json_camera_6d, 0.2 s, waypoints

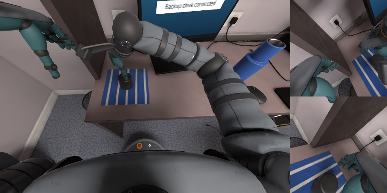R -107 -116 416, -1 49 87, -54 -74 41, 89, tips 14 -5 124, 21 98 126, 4 99 126, -13 100 122, -28 99 105. L -228 -108 271, 0 49 87, 4 87 -49, 96, tips 15 12 123, 21 -106 124, 4 -106 125, -13 -107 122, -28 -104 102. Camera 444, 0 -49 -87
{"right": {"position": [-0.107, -0.116, 0.416], "rotation": [-0.845, 0.465, -0.265, -0.535, -0.739, 0.410], "gripper": 0.089, "thumb": [0.014, -0.005, 0.124], "index": [0.021, 0.098, 0.126], "middle": [0.004, 0.099, 0.126], "ring": [-0.013, 0.100, 0.122], "little": [-0.028, 0.099, 0.105]}, "left": {"position": [-0.228, -0.108, 0.271], "rotation": [0.999, -0.038, 0.022, 0.044, 0.869, -0.493], "gripper": 0.096, "thumb": [0.015, 0.012, 0.123], "index": [0.021, -0.106, 0.124], "middle": [0.004, -0.106, 0.125], "ring": [-0.013, -0.107, 0.122], "little": [-0.028, -0.104, 0.102]}}

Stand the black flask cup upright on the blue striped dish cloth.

{"right": {"position": [-0.105, -0.114, 0.401], "rotation": [-0.845, 0.464, -0.265, -0.535, -0.737, 0.413], "gripper": 0.089, "thumb": [0.015, -0.005, 0.124], "index": [0.021, 0.098, 0.126], "middle": [0.004, 0.099, 0.126], "ring": [-0.013, 0.100, 0.122], "little": [-0.028, 0.099, 0.105]}, "left": {"position": [-0.228, -0.108, 0.271], "rotation": [0.999, -0.037, 0.023, 0.044, 0.869, -0.492], "gripper": 0.096, "thumb": [0.015, 0.012, 0.123], "index": [0.021, -0.106, 0.124], "middle": [0.004, -0.106, 0.125], "ring": [-0.013, -0.107, 0.122], "little": [-0.028, -0.104, 0.102]}}
